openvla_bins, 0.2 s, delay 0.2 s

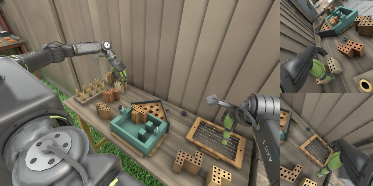R 307 135 494, -1 81 59, 46 -52 72, 96, tips 15 -12 123, 21 106 124, 4 106 125, -13 107 122, -28 104 102. L -144 -93 925, -1 80 60, -81 -36 46, 76, tips 15 -1 124, 24 -92 126, 6 -93 125, -10 -40 66, -21 -39 59. Base. Camera 593, 1 -80 -60

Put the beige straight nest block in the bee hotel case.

128 128 128 128 128 128 255 128 128 128 128 128 128 128 128 128 128 128 128 128 128 128 127 140 136 128 128 128 177 128 126 128 128 130 128 128 130 128 128 128 128 128 128 128 128 128 128
